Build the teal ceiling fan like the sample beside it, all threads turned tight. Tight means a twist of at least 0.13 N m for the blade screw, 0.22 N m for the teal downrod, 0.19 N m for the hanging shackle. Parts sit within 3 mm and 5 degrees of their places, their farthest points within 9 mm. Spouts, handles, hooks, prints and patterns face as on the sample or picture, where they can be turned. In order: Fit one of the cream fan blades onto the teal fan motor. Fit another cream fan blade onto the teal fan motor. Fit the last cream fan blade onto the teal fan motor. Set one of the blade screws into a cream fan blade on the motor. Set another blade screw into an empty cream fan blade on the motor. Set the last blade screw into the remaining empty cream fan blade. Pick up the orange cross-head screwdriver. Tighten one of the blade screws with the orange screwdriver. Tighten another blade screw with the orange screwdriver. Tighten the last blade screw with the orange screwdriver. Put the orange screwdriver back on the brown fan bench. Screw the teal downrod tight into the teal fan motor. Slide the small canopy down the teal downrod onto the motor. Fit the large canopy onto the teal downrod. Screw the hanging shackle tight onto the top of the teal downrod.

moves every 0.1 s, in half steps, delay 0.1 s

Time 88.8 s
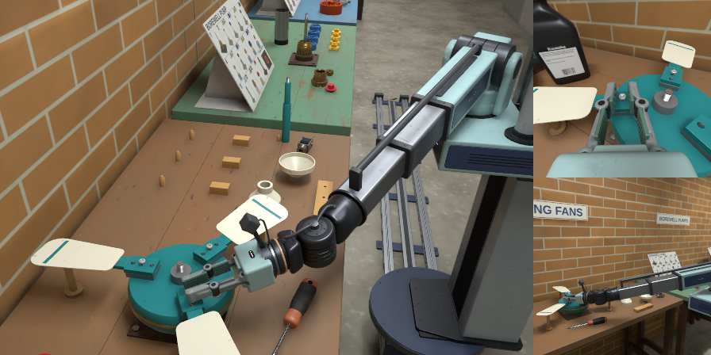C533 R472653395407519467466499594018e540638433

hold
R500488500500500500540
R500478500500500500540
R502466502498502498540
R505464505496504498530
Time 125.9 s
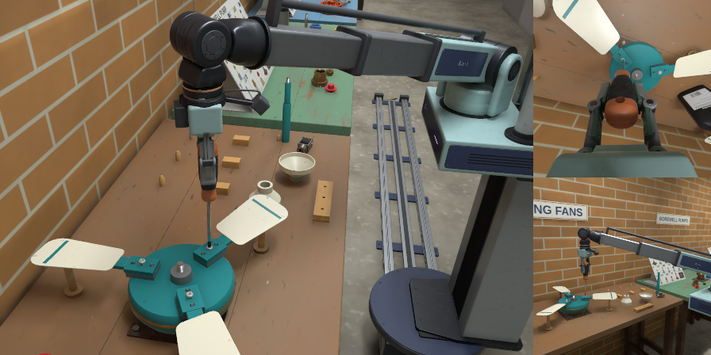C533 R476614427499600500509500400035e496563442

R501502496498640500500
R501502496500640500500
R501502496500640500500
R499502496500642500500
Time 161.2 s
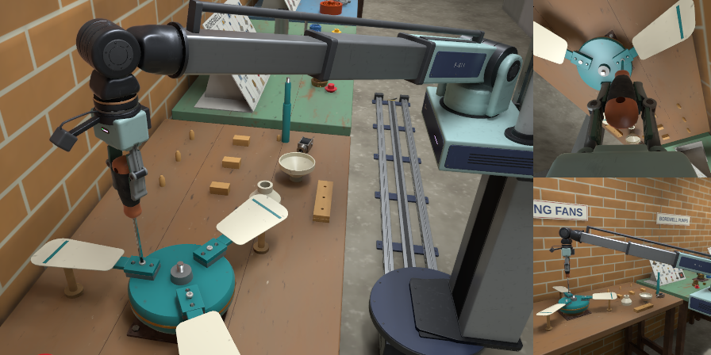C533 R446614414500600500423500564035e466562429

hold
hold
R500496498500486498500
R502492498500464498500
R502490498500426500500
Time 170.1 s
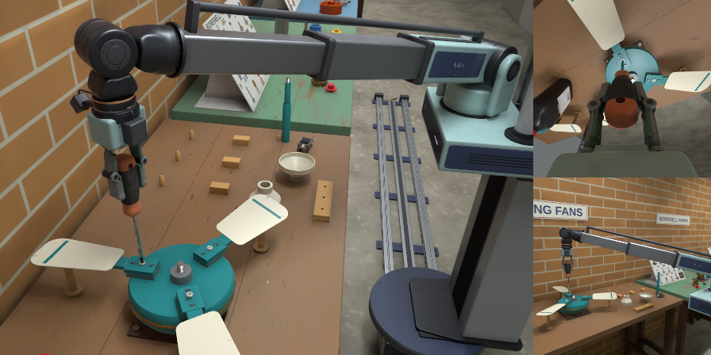C533 R445614415500600500557500582035e465562430

R502502502500580500500
R502502502500598498500
R502502502500604498500
R502504502500604498500
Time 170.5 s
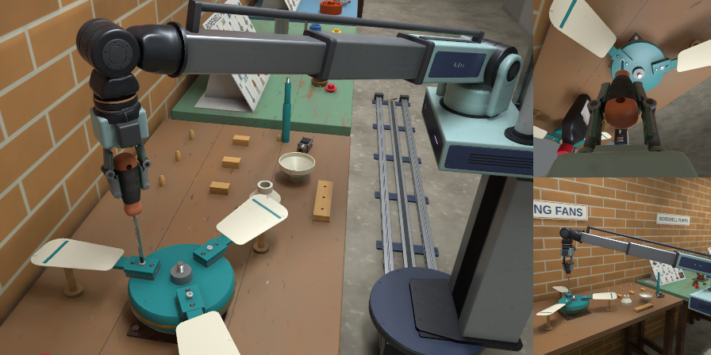C533 R445614415500600500587500549035e465562430

R504504502500600500500
R504502502500584500500
R502502500500562498500
R500502500500538498500
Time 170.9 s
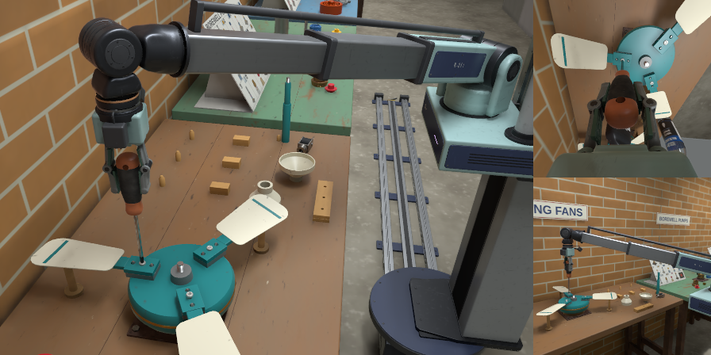C533 R446614416499600500600501496035e466563430

hold
hold
hold
hold
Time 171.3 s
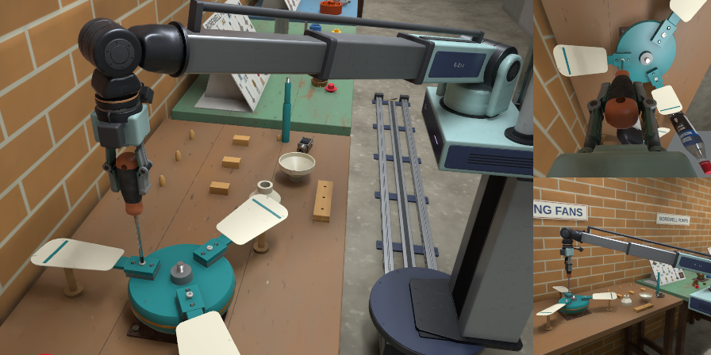C533 R446614416500600500599500485035e466562430

R502502500500536498500
R502502500500568498500
R504502501500588498500
R504502499500586498500
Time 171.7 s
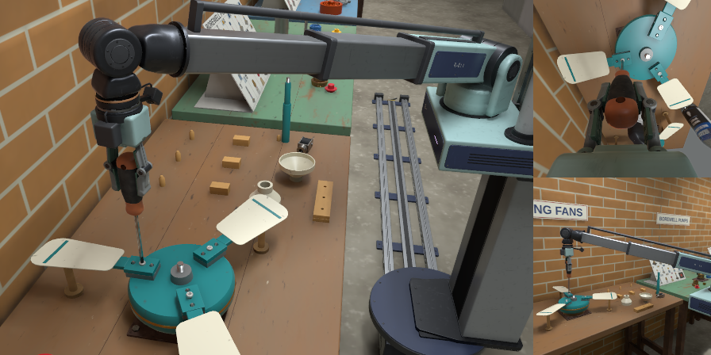C533 R446614416500600500593500464035e466562430

R502502498500562498500
hold
hold
hold
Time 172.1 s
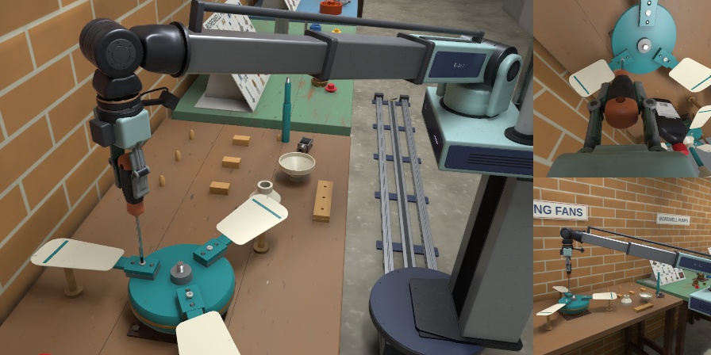C533 R446614416500600500578500437035e466562430

hold
R500498500500490500500
R500492500500474500500
R502482498500458500500
R509474493500450500500
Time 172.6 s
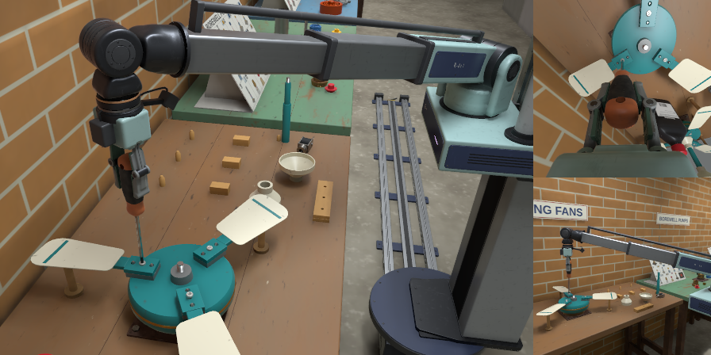C533 R446614416500600500580500441035e466562430

R529478475500450500500
R554488454500450500500
R577496435500450500500
R586500426500450500500
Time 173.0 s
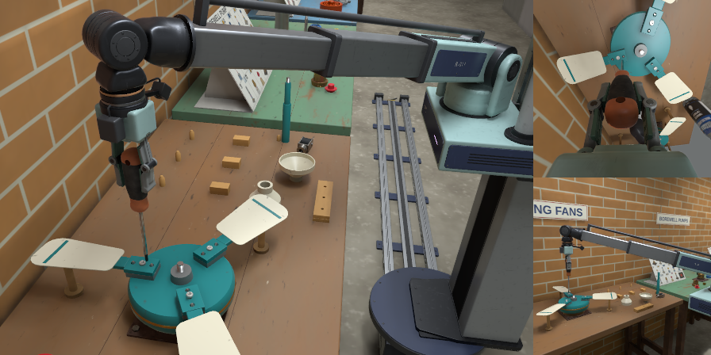C533 R450611412500600500594500466035e470559427

R586500428500450500500
R579500433500452500500
R563502447500452498500
R541504465500448498500
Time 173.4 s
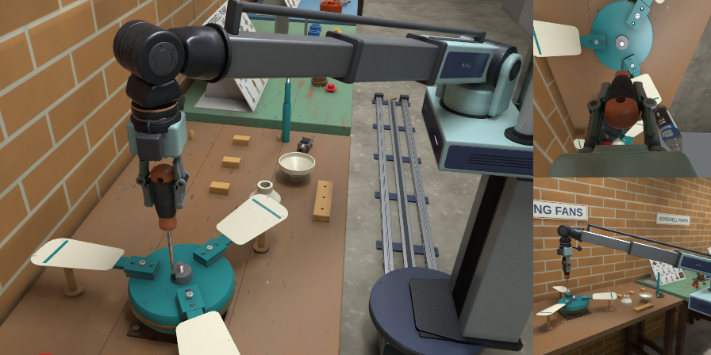C533 R465611400500600500600500495035e483559416

R521504480500434500500
R505502491500418500500
R501500496498400500500
R498500498500388500500
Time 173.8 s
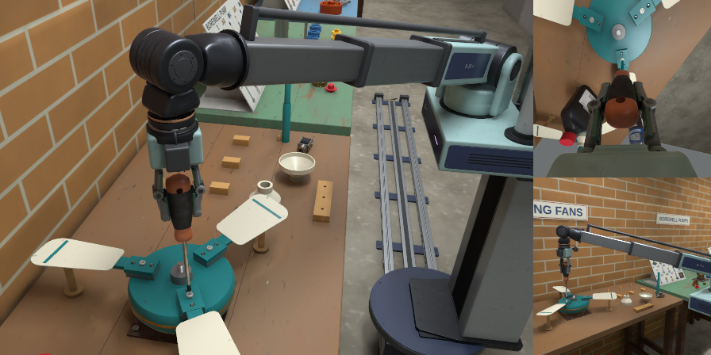C533 R470611395500600500595500532035e488560412

R498500498500380500500
R499500496500378500500
R499500496500376500500
R499500496500376500500
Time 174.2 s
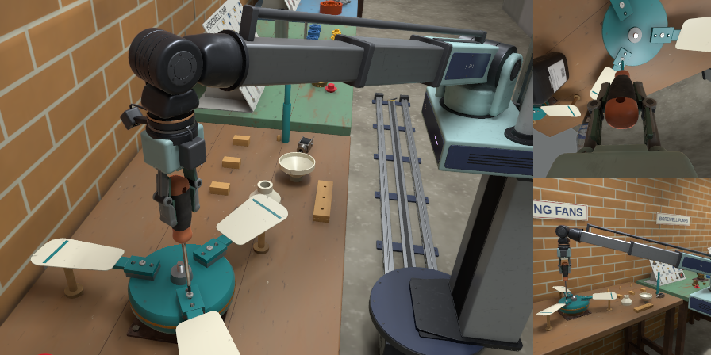C533 R470611395500600500553500585035e487560412

R501500496500376500500
R502500496500380500500
R502500496500396500500
R502500498500420500500
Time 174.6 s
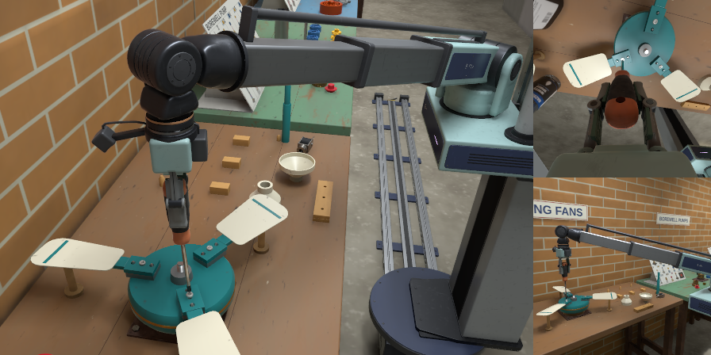C533 R470611394500600500484500599035e487560411

R502498498500450500500
hold
hold
R500500500
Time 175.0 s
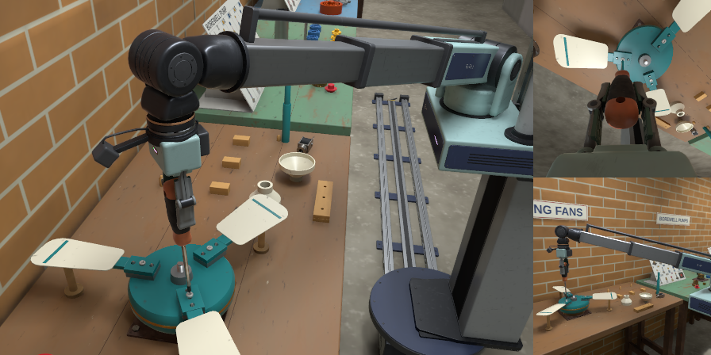C533 R470611394500600500449500586035e488560411

hold
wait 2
R500504500
R500508500
R500512500
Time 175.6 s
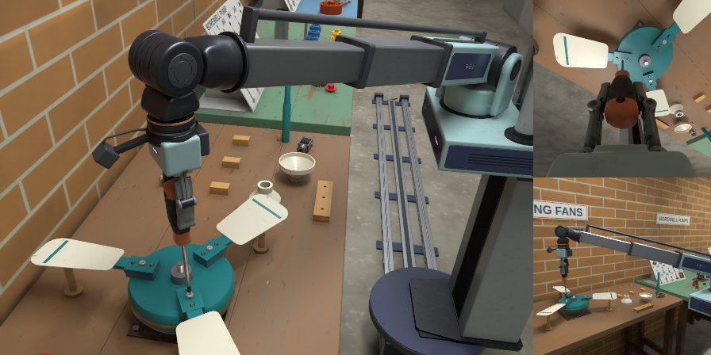C533 R470612394500600500449500586035e488560411

R500510500500502500500
R500508502500518500500
R500504502498538500500
R498504502500574500500
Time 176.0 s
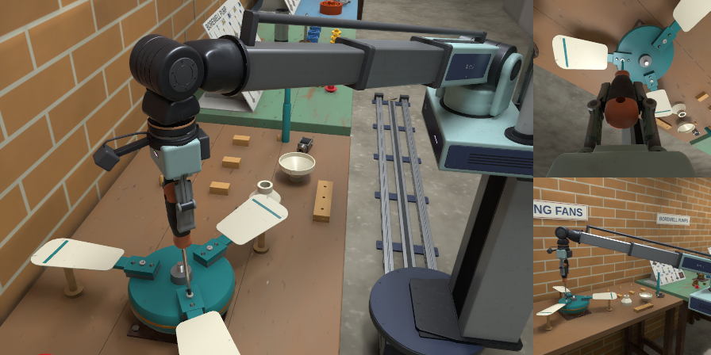C533 R470613394500600500454500589035e488561411

R498504502500604500500
R498504504500624498500
R498504504500632500500
R499502506500634500500
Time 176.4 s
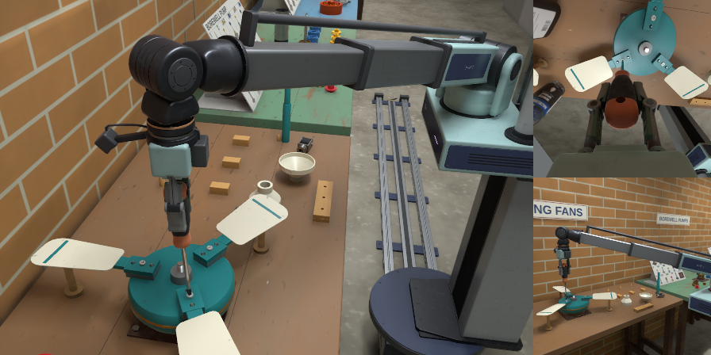C533 R470613394500600500511500599035e487562411

R501502504500634500500
R501502504500634500500
R501502504500634500500
R502502502500634500500
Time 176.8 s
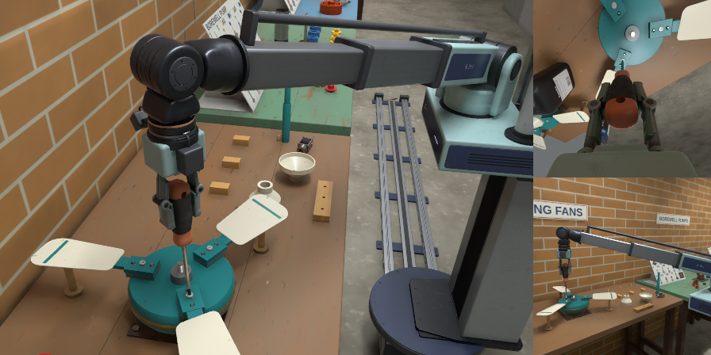C533 R470613395500600500578500562035e488562412

R504502502500634500500
R504502501500634500500
R504502501500634500500
R504502501500634498500
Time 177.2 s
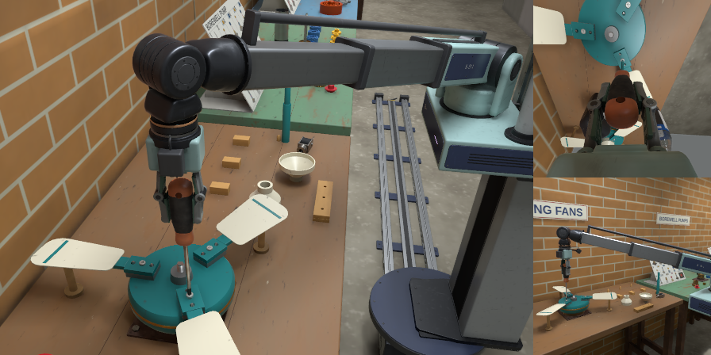C533 R470613396500600500599500488035e488562412

R504502501500634498500
R504502499500634500500
R504502499500634500500
R502502496500634500500
